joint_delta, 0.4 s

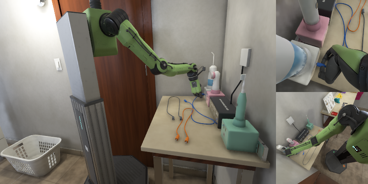R joints 33 17 52 -79 155, 601 -383 28, 65 -3 -76, -71 -38 -59, 1, tips 16 35 106, 19 56 108, 7 45 63, -10 43 56. Torso joints 814. Base. Camera -378 -828 373, 61 74 -27, 75 -65 -9

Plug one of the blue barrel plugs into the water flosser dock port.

R511502481511496499t503515492i502484489m500500500r500500500 B500500500
